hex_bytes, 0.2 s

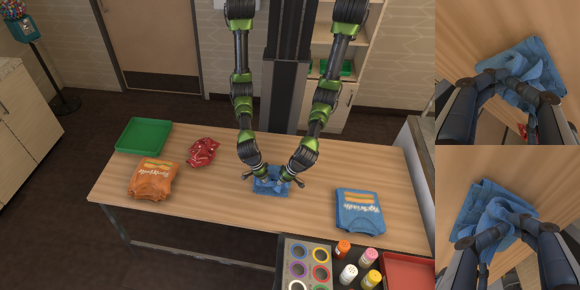R 138 1115 833, 14 91 39, -48 -28 83, 0, tips 0 -4 140, 12 7 144, -12 9 144. L 249 1114 808, 4 91 41, -79 28 -54, 0, tips 0 4 140, 12 -7 144, -12 -7 144. Base. Camera 1190, -4 73 68, 100 6 0

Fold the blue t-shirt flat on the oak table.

83A7CD8377A67AF806FFF80080080080080080080080080083683D82885D7B9800FFF800800800800800800800800800800800800
